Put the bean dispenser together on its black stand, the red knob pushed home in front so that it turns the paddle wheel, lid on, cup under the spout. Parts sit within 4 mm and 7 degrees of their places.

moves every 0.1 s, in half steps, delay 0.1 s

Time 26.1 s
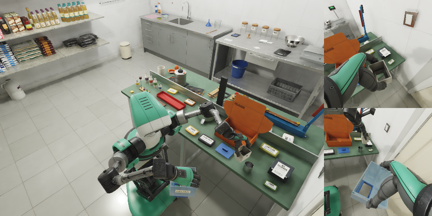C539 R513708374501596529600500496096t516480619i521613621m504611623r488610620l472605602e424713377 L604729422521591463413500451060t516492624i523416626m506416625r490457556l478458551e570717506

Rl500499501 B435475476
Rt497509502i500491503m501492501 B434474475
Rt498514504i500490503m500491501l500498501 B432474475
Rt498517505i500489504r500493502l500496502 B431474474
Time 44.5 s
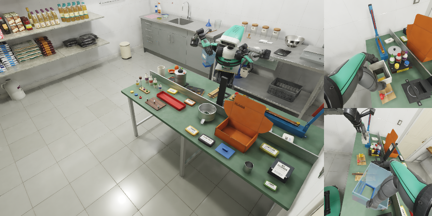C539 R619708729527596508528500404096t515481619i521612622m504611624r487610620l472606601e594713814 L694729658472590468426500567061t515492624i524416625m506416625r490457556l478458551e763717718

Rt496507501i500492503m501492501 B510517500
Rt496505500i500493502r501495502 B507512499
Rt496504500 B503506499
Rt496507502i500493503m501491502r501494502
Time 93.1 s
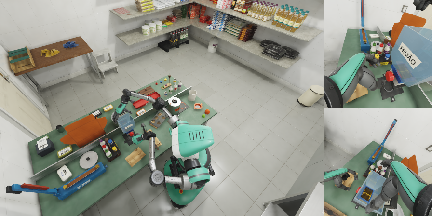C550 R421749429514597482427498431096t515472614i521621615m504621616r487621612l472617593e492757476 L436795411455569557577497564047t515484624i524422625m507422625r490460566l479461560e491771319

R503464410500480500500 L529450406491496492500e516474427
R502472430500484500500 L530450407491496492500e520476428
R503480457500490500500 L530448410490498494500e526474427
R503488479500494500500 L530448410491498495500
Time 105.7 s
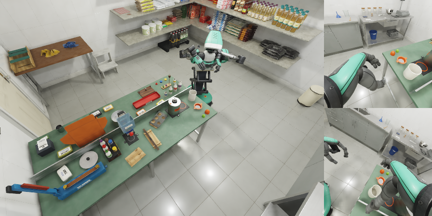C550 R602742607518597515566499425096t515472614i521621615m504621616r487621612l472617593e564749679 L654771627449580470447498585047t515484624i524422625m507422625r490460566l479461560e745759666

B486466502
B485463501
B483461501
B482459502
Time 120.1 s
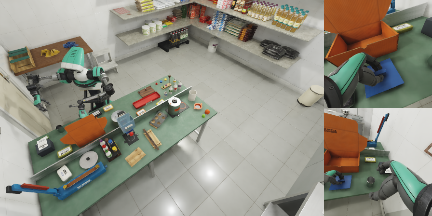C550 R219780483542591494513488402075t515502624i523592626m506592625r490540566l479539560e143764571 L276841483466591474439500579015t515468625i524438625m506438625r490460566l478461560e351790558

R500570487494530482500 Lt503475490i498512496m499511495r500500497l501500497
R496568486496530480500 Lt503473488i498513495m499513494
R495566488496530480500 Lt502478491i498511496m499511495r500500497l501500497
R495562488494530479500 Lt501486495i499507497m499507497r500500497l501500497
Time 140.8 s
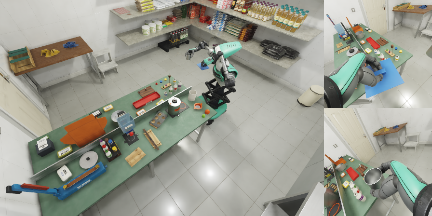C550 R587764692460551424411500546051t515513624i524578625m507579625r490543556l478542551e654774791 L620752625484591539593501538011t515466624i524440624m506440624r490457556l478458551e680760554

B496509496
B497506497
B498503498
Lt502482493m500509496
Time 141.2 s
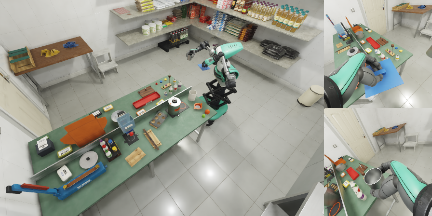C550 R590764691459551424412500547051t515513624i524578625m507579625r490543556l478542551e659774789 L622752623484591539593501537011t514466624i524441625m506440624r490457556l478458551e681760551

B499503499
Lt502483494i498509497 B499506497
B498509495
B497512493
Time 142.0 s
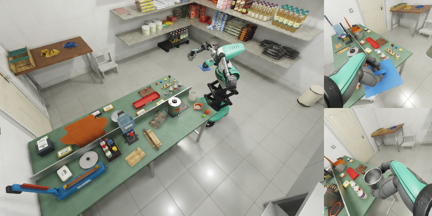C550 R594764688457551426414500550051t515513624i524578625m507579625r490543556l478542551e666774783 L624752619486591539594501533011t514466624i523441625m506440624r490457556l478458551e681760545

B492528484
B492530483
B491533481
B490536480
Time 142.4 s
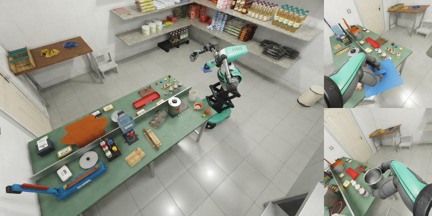C550 R601764682453551428416500554051t515513624i524578625m507579625r490543556l478542551e676774775 L627752611487591540596501529011t514466624i523441625m506440624r490457556l478458551e680760536

B489538478
B489540477
B488543475
B488546474
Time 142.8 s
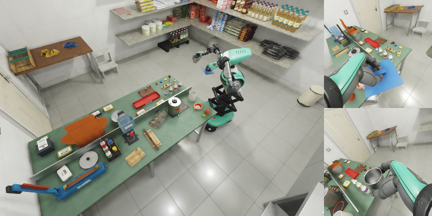C550 R609764674449551431420500560051t515513624i524578625m507579625r490543556l478542551e690774762 L630752602490591541597501522011t514466624i523441625m506440624r490457556l478458551e679760524

B487548473
Rt503527495i499488498m499486496 B487549472
B486551470
B486553469
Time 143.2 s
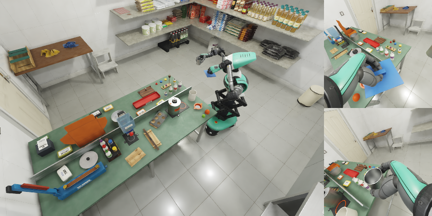C550 R618764663443551436425500566051t515513624i524578625m506579625r490543556l478542551e706774745 L634752590493591541599501514011t514466624i523441625m506440624r490457556l478458551e675760508

B485555469
B485556469
B485557468
B485558467
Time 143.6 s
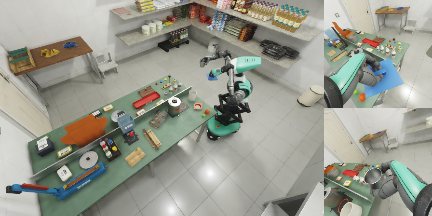C550 R627764650437551441432500573051t516513624i524578625m506579625r490543556l478542551e722774724 L636752576497591542600501505011t514466624i523441625m506440624r490457556l478458551e670760491

B485559466
B484559465
B484560465
B484560466
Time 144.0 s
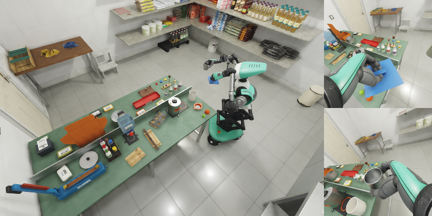C550 R636764636432551448439500580051t516513624i524578625m506579625r490543556l478542551e738774699 L637752561502591542600501495011t514466624i523441625m506440624r490457556l478458551e662760473

Rt501528495 B484561466
B484561466
B484560465
B484559466
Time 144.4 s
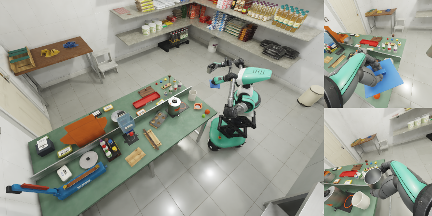C550 R643764620427551455448500585051t515513624i524578625m506579625r490543556l478542551e751774672 L637752545506591542599501485011t514466624i523441625m506440624r490457556l478458551e653760455

B484559466
B485559466
Rt501527495 B485558467
B485557468
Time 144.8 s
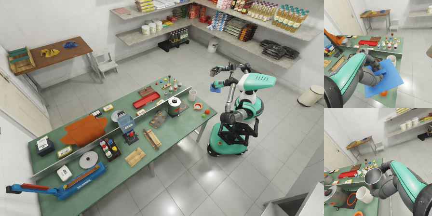C550 R649764604423551463457500590051t515513624i524578625m506579625r490543556l478542551e761774645 L635751530510591541597501475011t514466624i523441625m506440624r490457556l478458551e641760439

B485555469
B486554469
B486552470
B486550471
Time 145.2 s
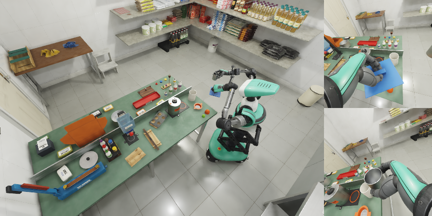C550 R652764588419551470465500594051t515513624i524578625m506579625r490543556l478542551e768774619 L631751516514591540594501466011t514466624i523441625m506440624r490457556l478458551e629760424

B487548472
B487547473
B488545475
B488542476
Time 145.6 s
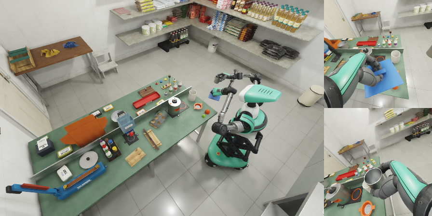C550 R654764574417551477473500596051t515513624i524578625m506579625r490543556l478542551e773774595 L628752504517591538591501458011t514466624i523441625m506440624r490457556l478458551e618760413

B489540477
Lt502482494i499510496m500508497 B490537479
B491534480
B491531482
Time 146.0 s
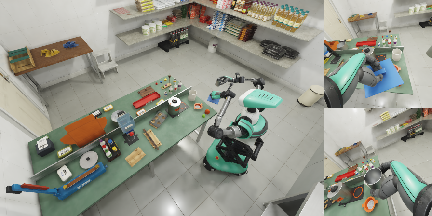C550 R655764563416551482480500598051t515513624i524578625m506579625r490543556l478542551e774774575 L624751494520591537588501452011t514466624i523441625m507440625r490457556l478458551e608760404

B492529483
B493526485
Lt503483494i499508497 B493523487
B494520489
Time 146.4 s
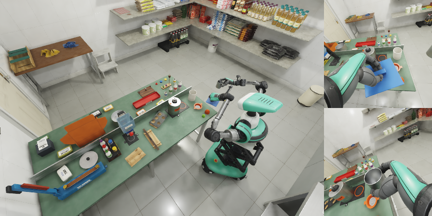C550 R655764555415551487484500599051t515513624i524578625m506579625r490543556l478542551e775774560 L620752488521591536585501448011t514466624i523441625m507440625r490457556l478458551e600760398

B495517490
B496514492
B497511494
B498507496
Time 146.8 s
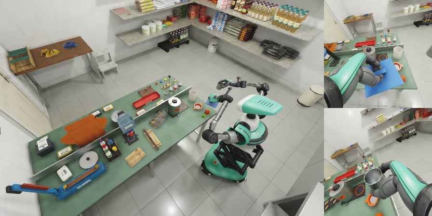C550 R655764550415551489487500599051t515513624i524578625m506579625r490543556l478542551e775774551 L618752484522591536584501446011t515467624i524441625m507440625r490457556l478458551e595760395

B499504498
hold
B500504499
B501508498
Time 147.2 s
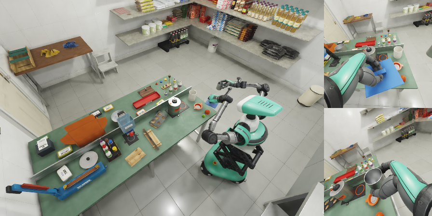C550 R655764549415551489488500599051t515513624i524578625m506579625r490543556l478542551e775774549 L618752483523591535584501445011t515467624i524441625m507440625r490457556l478458551e593760394

B501513497
B502517496
B502522495
B503526494
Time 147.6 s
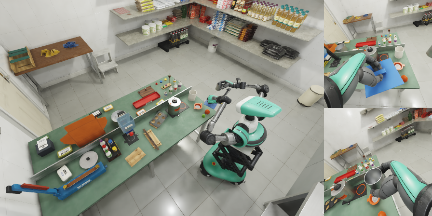C550 R651764546415551490489500599051t515513624i524578625m506579625r490543556l478542551e772774545 L614752481523591535583501444011t515467624i524441625m507440625r490457556l478458551e589760391

B503530493
B503534493
B503538492
B504542491
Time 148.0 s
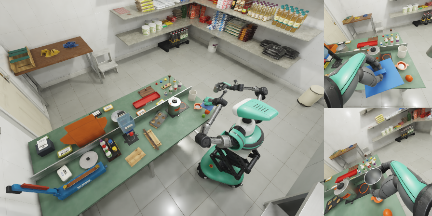C550 R643764539415551492491500600051t515513624i524578625m506579625r490543556l478542551e764774536 L605752474524591535582501443011t515467624i524441625m507440625r490457556l478458551e579760386

B505546489
B505549489
B505552488
B506556488
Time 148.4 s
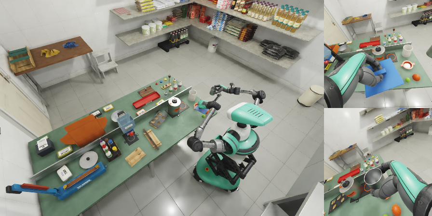C550 R631764528414551495494500600051t515513624i524578625m506579625r490543556l478542551e752774523 L590752465525591534580501440011t515467624i524441625m507440625r490457556l478458551e562760378

B506559487
B506561486
B507563485
B507566485
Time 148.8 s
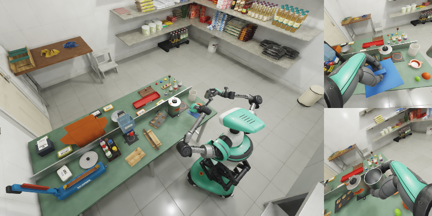C550 R615764515414551498498500600051t515513624i524578625m506579625r490543556l478542551e736774505 L572752454526591533578501437011t515467624i524441625m507440625r490457556l478458551e541760368

B507568485
B507569485
B508570484
B508572484
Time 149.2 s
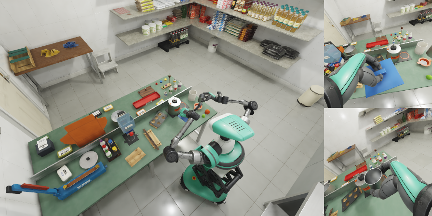C550 R596764501414551502502500600051t515513624i524578625m506579625r490543556l478542551e717774486 L550752442527591532575501433011t515467624i524441625m507440625r490457556l478458551e515760358

Lt504483494 B508573484
B507573484
B507573483
B508574483
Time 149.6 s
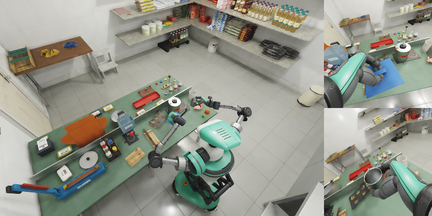C550 R574764488414551506507500600051t515513624i524578625m506579625r490543556l478542551e695774467 L525752431529591530571501430011t516467624i524441625m507441625r490457556l478458551e488760348

B508574484
B508573484
B508571484
B507570484
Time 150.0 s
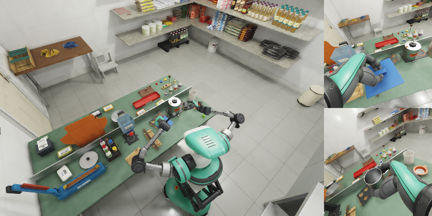C550 R552764475415551510512500599051t515513624i524578625m506579625r490543556l478542551e672774448 L501752420531591529568501426011t516467624i524441625m507441625r490457556l478458551e459760340

B507569484
B507568485
B507566485
B506564486
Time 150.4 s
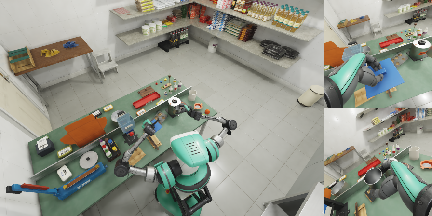C550 R532764464415551514517500599051t515513624i524578625m506579625r490543556l478542551e649774431 L477751412532591528564501423011t516467624i524441625m507441625r490457556l478458551e431760333

B506561486
B506559487
Lt501483494 B506556488
B506553488
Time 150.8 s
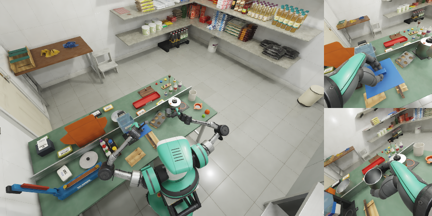C550 R513764455416551518521500598051t515513624i524578625m506579625r490543556l478542551e628774417 L456752405533591526561501421011t516467624i524441625m507441625r490457556l478458551e407760328

B505549489
B504546490
B504542491
B504538491
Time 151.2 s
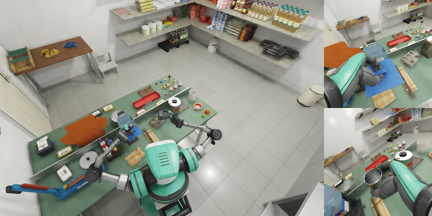C550 R497764448417551520524500597051t515513624i524578625m506579625r490543556l478542551e611774407 L439752400534591525559501419011t515466624i524441625m507440625r490457556l478458551e387760325

B504534492
B503530493
B502526494
B502522495
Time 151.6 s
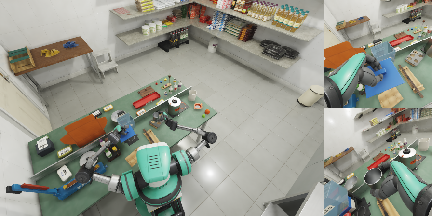C550 R486764444417551522526500597051t515513624i524578625m506579625r490543556l478542551e599774400 L427752398534591524557500418011t515466624i524441625m507440625r490457556l478458551e372760324

B502518496
B501513497
B501508498
hold
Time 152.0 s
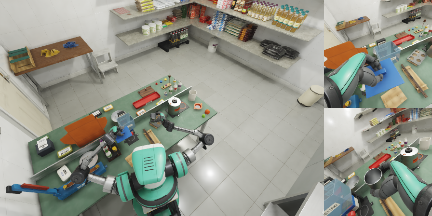C550 R481764442417551523527500596051t515513624i524578625m506579625r490543556l478542551e592774396 L421752396535591524556501417011t515466624i524441625m507440625r490457556l478458551e365760323

hold
hold
hold
hold
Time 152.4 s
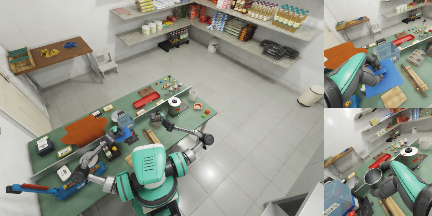C550 R481764442417551523527500596051t515513624i524578625m506579625r490543556l478542551e591774396 L422752396534591524556501417011t515466624i524441625m507440625r490457556l478458551e364760323

L495486509503498497500
L493472526505494494500
L488468550505492494500
L481472571505492494500
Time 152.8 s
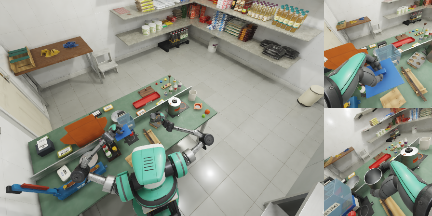C550 R481764442417551523527500596051t515513624i524578625m506579625r490543556l478542551e591774396 L421748400536589527558501419011t515466624i524441625m507441625r490457556l478458551e365759324

L475488587504492495500
L470506593501494498500
L470514590497498503500e517494538
L472516581495500506500
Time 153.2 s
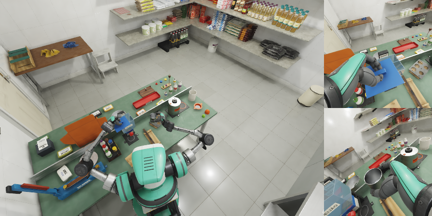C550 R481764442417551523527500596051t515513624i524578625m506579625r490543556l478542551e591774396 L415747419537588529562500421011t515466624i524441625m507440625r490457556l478458551e368758333

L479510561496500505500
L489510541496500505500
L494504519
hold
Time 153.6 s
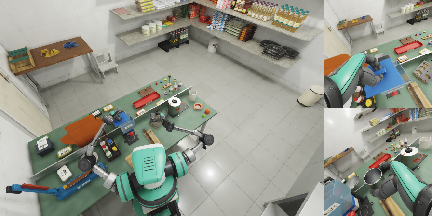C550 R481764442417551523527500596051t515513624i524578625m506579625r490543556l478542551e591774396 L411749430534591525561499421011t515466624i524441625m507440625r490457556l478458551e372756340

L498498499
hold
hold
hold
R488508514498494499500 L515500505503500505500
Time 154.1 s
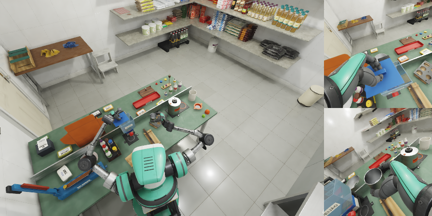C550 R481764442417551523527500596051t515513624i524578625m506579625r490543556l478542551e591774396 L411749431534591526561500421011t515466624i524441625m507440625r490457556l478458551e372756341

R474522527497486497500 L528502514504502511500
R457544537497478495500 L538504520502502513500
R446564538497472495500 L537504521502502513500
R443580523495470496500 L528508514502502510500
